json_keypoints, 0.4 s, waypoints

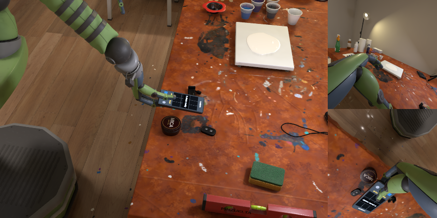R 753 -19 102, 87 21 -44, -46 8 -88, 4, tips 15 30 147, 24 48 144, 7 50 145. L 562 373 220, 70 -39 -60, -62 -75 -24, 118, tips 15 27 141, 23 -110 144, 6 -110 144. Camera 873 -955 953, -10 72 -69, 99 16 2
{"right": {"points": [648.6, -43.7, 154.7, 759.0, -19.7, 112.6, 747.8, -17.8, 91.2], "thumb": [14.5, 30.0, 147.4], "index": [24.0, 48.1, 144.1], "middle": [7.1, 50.4, 144.7]}, "left": {"points": [478.1, 419.8, 291.4, 519.4, 321.1, 203.6, 604.9, 424.5, 236.1], "thumb": [15.1, 27.5, 140.9], "index": [23.2, -110.2, 143.8], "middle": [6.1, -110.3, 143.7]}}

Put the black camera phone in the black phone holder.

{"right": {"points": [677.1, 51.7, 155.1, 782.8, 88.2, 110.4, 773.0, 90.1, 93.2], "thumb": [21.9, 70.1, 139.5], "index": [17.1, 23.9, 130.8], "middle": [5.6, 34.3, 135.7]}, "left": {"points": [478.1, 419.5, 291.4, 519.4, 320.9, 203.5, 605.0, 424.2, 236.2]}}
